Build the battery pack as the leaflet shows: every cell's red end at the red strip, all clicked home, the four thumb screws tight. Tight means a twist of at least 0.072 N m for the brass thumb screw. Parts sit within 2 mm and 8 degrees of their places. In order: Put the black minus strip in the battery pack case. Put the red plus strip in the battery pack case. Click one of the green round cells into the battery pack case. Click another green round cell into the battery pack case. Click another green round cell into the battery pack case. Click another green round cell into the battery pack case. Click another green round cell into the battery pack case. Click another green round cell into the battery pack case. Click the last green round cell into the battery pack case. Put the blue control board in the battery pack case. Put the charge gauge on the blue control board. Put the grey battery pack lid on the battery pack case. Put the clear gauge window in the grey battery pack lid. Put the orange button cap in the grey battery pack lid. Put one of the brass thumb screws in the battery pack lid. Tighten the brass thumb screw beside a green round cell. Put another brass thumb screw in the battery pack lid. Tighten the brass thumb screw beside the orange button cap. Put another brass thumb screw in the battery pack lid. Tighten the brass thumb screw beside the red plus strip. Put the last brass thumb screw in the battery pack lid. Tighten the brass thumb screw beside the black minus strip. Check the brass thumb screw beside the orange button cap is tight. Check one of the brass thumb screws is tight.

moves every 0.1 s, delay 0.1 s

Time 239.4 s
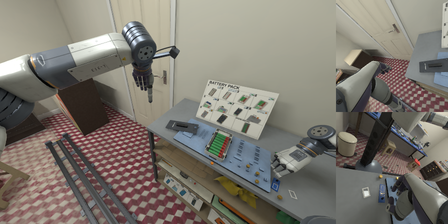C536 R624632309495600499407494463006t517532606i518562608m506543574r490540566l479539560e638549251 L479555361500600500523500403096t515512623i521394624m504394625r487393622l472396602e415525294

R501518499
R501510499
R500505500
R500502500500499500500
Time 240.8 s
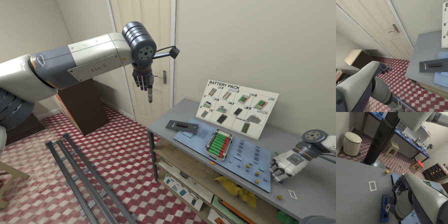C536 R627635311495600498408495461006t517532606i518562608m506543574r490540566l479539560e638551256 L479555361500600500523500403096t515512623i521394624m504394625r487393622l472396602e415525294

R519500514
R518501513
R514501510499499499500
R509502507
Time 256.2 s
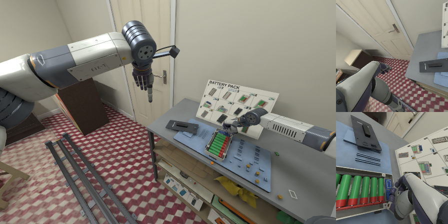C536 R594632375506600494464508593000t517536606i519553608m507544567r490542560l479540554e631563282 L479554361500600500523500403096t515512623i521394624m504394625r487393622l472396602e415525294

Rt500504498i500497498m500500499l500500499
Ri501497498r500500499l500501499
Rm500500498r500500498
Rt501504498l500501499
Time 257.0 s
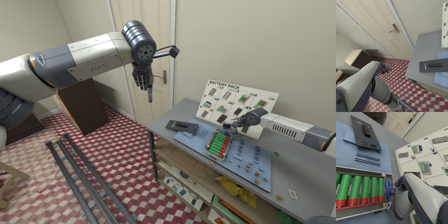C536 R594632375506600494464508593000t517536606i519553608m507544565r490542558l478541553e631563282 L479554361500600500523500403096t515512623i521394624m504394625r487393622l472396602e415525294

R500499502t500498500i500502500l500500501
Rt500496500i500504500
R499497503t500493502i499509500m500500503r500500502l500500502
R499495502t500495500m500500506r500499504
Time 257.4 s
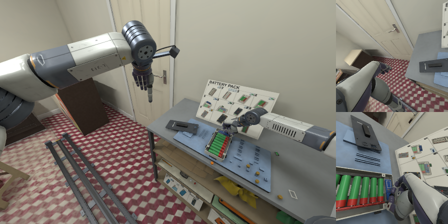C536 R594632375506600493464509593002t517533606i519556607m507544565r490542558l478541553e630563282 L479554361500600500523500403096t515512623i521394624m504394625r487393622l472396602e415525294

R499492502t501500500m499500506l501498503
R500492501m499500505r500500503l501498503
R500493500r500500503l501499503
R500496500t500501500m500500502l501499502
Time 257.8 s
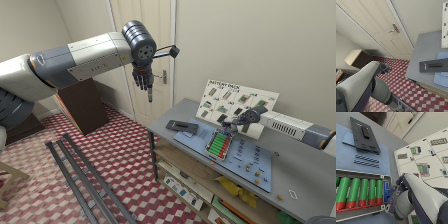C536 R594629376506600493464509593007t518531607i518563608m506544573r490541562l478539557e630563282 L479554361500600500523500403096t515512623i521394624m504394625r487393622l472396602e415525294

R500498500r500500502l500500502
Rr500500502
hold
Rr500499501
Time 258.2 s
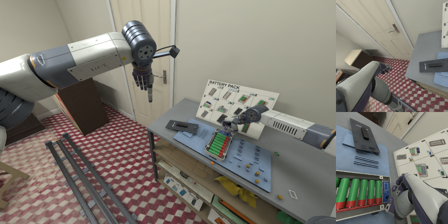C536 R594628376506600493464509593006t518532607i518563608m506544574r490540566l478539559e630563282 L479554361500600500523500403096t515512623i521394624m504394625r487393622l472396602e415525294

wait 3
R500500500500499500500
R500500499499497500500
R501500499499496500500
R501500499499494499500
R502501499498491499500
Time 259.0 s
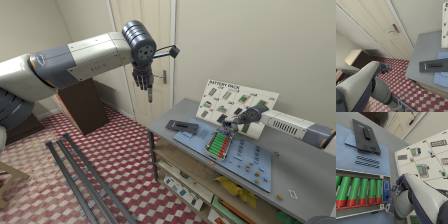C536 R594628375507599493460510591006t518532607i518563608m506544574r490540566l478539559e630563282 L479554361500600500523500403096t515512623i521394624m504394625r487393622l472396602e415525294

R502501498497488499500
R503501497497487500500
R504502496497484499500
R504502496496482499500
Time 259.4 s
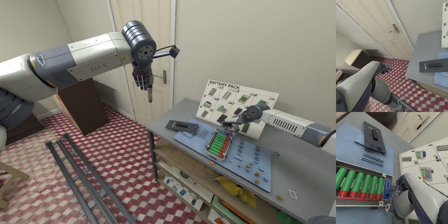C536 R595628375509599491447513584006t518532607i518563608m506544574r490540566l478539559e630563284 L479554361500600500523500403096t515512623i521394624m504394625r487393622l472396602e415525294

R504502496496481498500
R503501497496482498500
R504501497497485498500
R503501497497488499500
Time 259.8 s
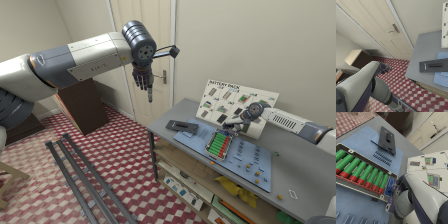C536 R597629373515598488427519566006t518532607i518563608m506544574r490540566l478539559e628565287 L479554361500600500523500403096t515512623i521394624m504394625r487393622l472396602e415525294

R502502498498492499500
R501503499499495499500
R500504499
R500504499500499500500
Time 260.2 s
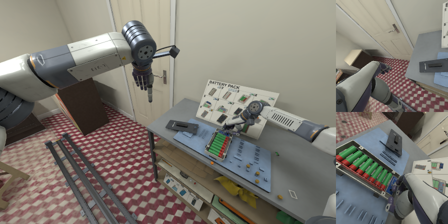C536 R598630372517598488422521559006t518532607i518563608m506544574r490540566l478539559e627565288 L479554361500600500523500403096t515512623i521394624m504394625r487393622l472396602e415525294

R500504500
hold
hold
Ri499500501
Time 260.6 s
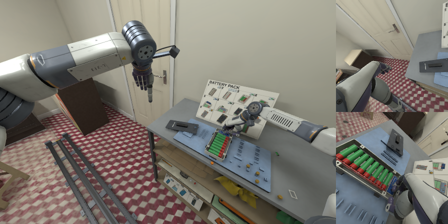C536 R598631372517598488422520559006t518532607i518563607m506544574r490540566l478539559e627566288 L479554361500600500523500403096t515512623i521394624m504394625r487393622l472396602e415525294

hold
Ri499500501
hold
hold
R501502501
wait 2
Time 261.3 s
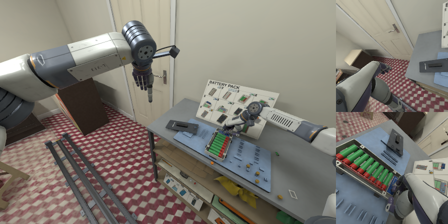C536 R598631373517598488422520559006t518532607i518562607m506544574r490540566l478539559e627566288 L479554361500600500523500403096t515512623i521394624m504394625r487393622l472396602e415525294

R500502501
hold
R500502500
hold
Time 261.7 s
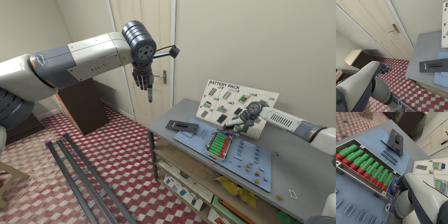C536 R598631373517598488422520559006t518532607i518562607m506544574r490540566l478539559e627566288 L479554361500600500523500403096t515512623i521394624m504394625r487393622l472396602e415525294

hold
Ri499502502
R501502500
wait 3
R501501500
R501498500i499502501
R500496500
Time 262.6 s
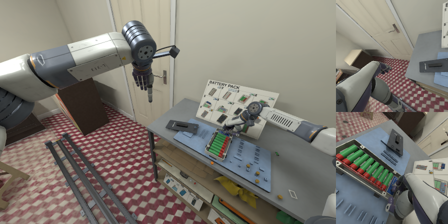C536 R598631372517598488422520559006t518532607i518563609m506544574r490540566l478539559e627566288 L479554361500600500523500403096t515512623i521394624m504394625r487393622l472396602e415525294

R500492500
R500491500i500499499
R500492500
hold
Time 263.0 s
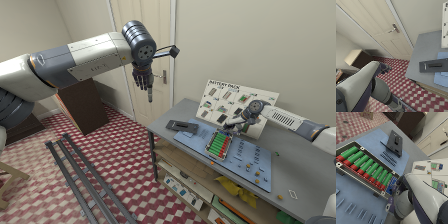C536 R598628372517598488422521559007t518531607i518563608m506544574r490540566l478539559e627565288 L479554361500600500523500403096t515512623i521394624m504394625r487393622l472396602e415525294

R500498501
hold
hold
hold
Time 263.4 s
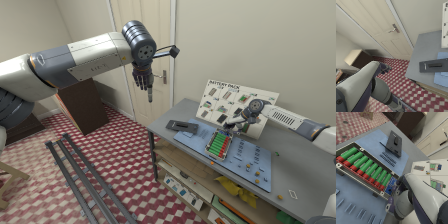C536 R598627373517598488422521559007t518531607i518563608m506544574r490540566l478539559e627565288 L479554361500600500523500403096t515512623i521394624m504394625r487393622l472396602e415525294

hold
R500499499t499492500i499507500
R501497499
R504494498500502500500
R509492496500505501500
R516492491501509501500
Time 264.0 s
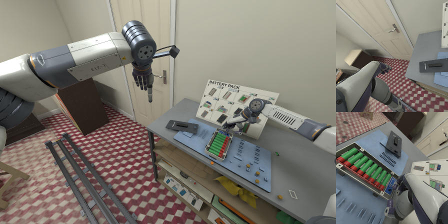C536 R599626372517598488423521560018t517524607i517570608m506544574r490540566l478539559e628564286 L479554361500600500523500403096t515512623i521394624m504394625r487393622l472396602e415525294

R524494488502513502500
R532497483503518502500
R539499480503522503500
R546500476504526503500
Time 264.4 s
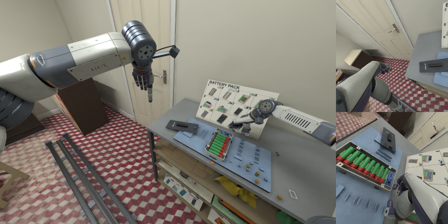C536 R608624367512599488436517575018t517524607i517570608m506544574r490540566l478539559e634560275 L479554361500600500523500403096t515512623i521394624m504394625r487393622l472396602e415525294

R550500474504529503500
R554500472505531503500
R554500471505531502500e507480457
R554500471506530501500e505484460
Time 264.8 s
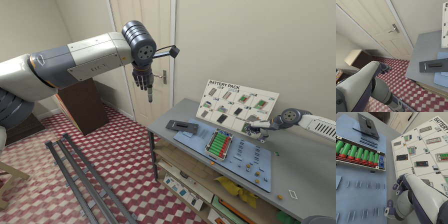C536 R628624357503600491469510594018t517524607i517570608m506544574r490540566l478539559e638552258 L479554361500600500523500403096t515512623i521394624m504394625r487393622l472396602e415525294

R552501472506530500500e502484465
R546507476505527500500
R538515479504522500500
R526521487503515500500
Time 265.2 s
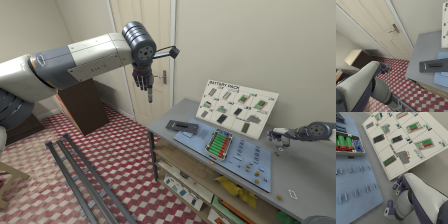C536 R649626346500600498510502599018t517524607i517570608m506544574r490540566l478539559e638546248 L479554361500600500523500403096t515512623i521394624m504394625r487393622l472396602e415525294

R516524492502509499500
R507522496
R503515498
R500508500500500500500
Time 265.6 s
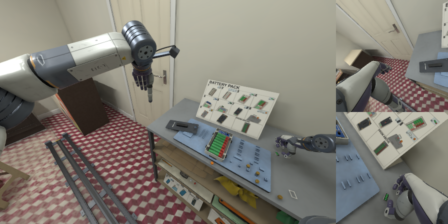C536 R653634344500600500518500598018t517524607i517570608m506544574r490540566l478539559e638546249 L479554361500600500523500403096t515512623i521394624m504394625r487393622l472396602e415525294

hold
hold
R500501500
hold
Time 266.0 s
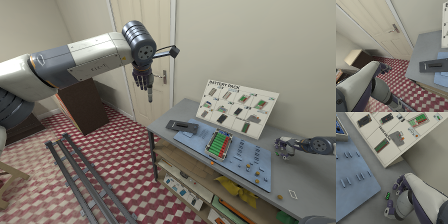C536 R653635344500600500518500598018t517524607i517570608m506544574r490540566l478539559e638547249 L479554361500600500523500403096t515512623i521394624m504394625r487393622l472396602e415525294

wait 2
R500501500
R500502500
R499506500500501500500
R499509500
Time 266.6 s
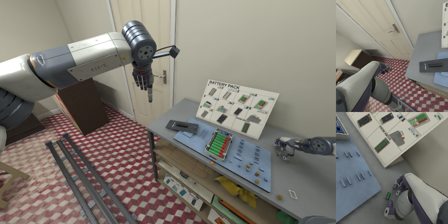C536 R653636344500600500518500598018t517524607i517570608m506544574r490540566l478539559e638547250 L479554361500600500523500403096t515512623i521394624m504394625r487393622l472396602e415525294

R499510499500501500500
R500508499
R500505500
hold
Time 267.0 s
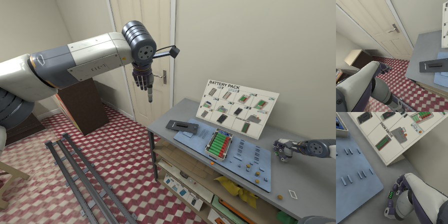C536 R652640344500600500519500598018t517524607i517570608m506544574r490540566l478539559e638548251 L479554361500600500523500403096t515512623i521394624m504394625r487393622l472396602e415525294

hold
hold
Rt501505500i501494500
hold
Ri501494500
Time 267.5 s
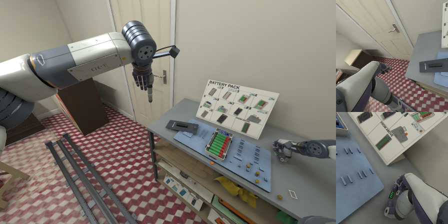C536 R653640344500600500519500598011t518528607i518565608m506544574r490540566l478539559e638548251 L479554361500600500523500403096t515512623i521394624m504394625r487393622l472396602e415525294

Ri501494500
Rt500501500i501494500
Rt500502500i500497500
Rt500500499i500498498
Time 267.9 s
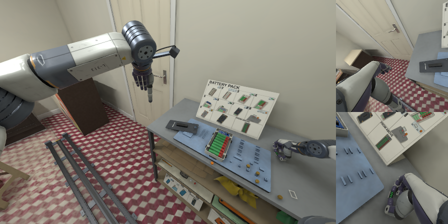C536 R653640344500600500519500598009t518528607i518561609m506544574r490540566l478539559e638548251 L479554361500600500523500403096t515512623i521394624m504394625r487393622l472396602e415525294

Rt500503498i500497497m500500498r500500498l501500498
Rm500500497r500500497
Rt500505498i501495498m500500497r500500497l501500497
Ri501493498m500500497r500500497
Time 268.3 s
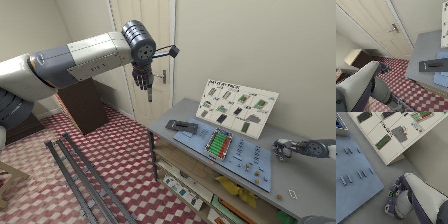C536 R653640344500600500519500598008t518529606i518562608m506544571r490540563l479539557e638548251 L479554361500600500523500403096t515512623i521394624m504394625r487393622l472396602e415525294

Rt500505498i501492497m500500497r500500497l500500498
Rm500500497r500500497l500500498
hold
R500500500t500505497i502491496m500500497r500501497l501501498
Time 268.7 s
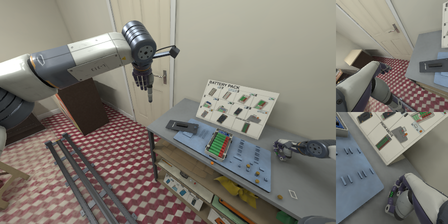C536 R653640344500600500519500598008t518530607i518562609m506544568r490540560l479539555e638548251 L479554361500600500523500403096t515512623i521394624m504394625r487393622l472396602e415525294

R500499500
R500496500m500500497r500501498l500501498
R501492500
R500487500m500501498r499501498l500501498
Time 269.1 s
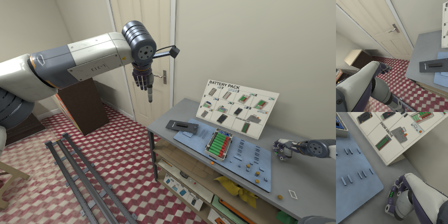C536 R653638344500600500519500598008t518530607i518562609m506544564r490541558l479541552e638547251 L479554361500600500523500403096t515512623i521394624m504394625r487393622l472396602e415525294

R500483500
R500478500
R499474501r500502499l500501500
R495473503500497500500
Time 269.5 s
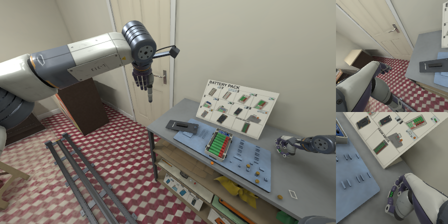C536 R652629344500600500519500598008t518530607i518562609m506545563r490543556l478542551e638545247 L479554361500600500523500403096t515512623i521394624m504394625r487393622l472396602e415525294

R488477507500494500500
R477486513499489500500
R467494519499484500500
R457499525500479500500
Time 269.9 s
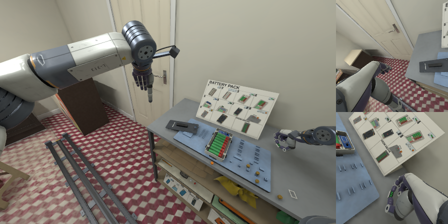C536 R645624348501600499506501600008t518530607i518562609m506545563r490543556l478542551e638546248 L479554361500600500523500403096t515512623i521394624m504394625r487393622l472396602e415525294

R452500528500476500500
R448500529500474500500
R448500530500474500500
R447500531501474500500
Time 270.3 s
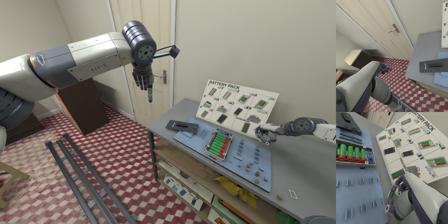C536 R625624359501600500472500596008t518530607i518562609m506545563r490543556l478542551e638552258 L479554361500600500523500403096t515512623i521394624m504394625r487393622l472396602e415525294

R448501530500474500500
R447500530500474500500
R447500530500474500500
R449501529501476500500
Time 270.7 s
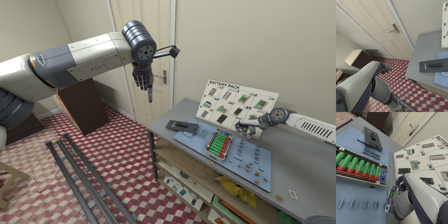C536 R602624372501600500437500578008t518530607i518562609m506545563r490543556l478542551e634560274 L479554361500600500523500403096t515512623i521394624m504394625r487393622l472396602e415525294

R453503526501477500500e482515541
R463508521500482500500e482512536
R473511515500487500500
R485513508500493500500
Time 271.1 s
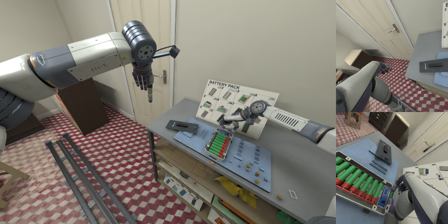C536 R589626379501600501422500563008t518530607i518562609m506545563r490543556l478542551e627565288 L479554361500600500523500403096t515512623i521394624m504394625r487393622l472396602e415525294

R494511503
R499507501500499500500
R500504500
hold
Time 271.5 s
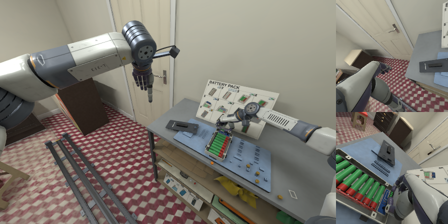C536 R587630380501600501420500560008t518530607i518562609m506545563r490543556l478542551e626567290 L479554361500600500523500403096t515512623i521394624m504394625r487393622l472396602e415525294

hold
R500500500
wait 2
R500501500
R500503500
R500506500499500501500
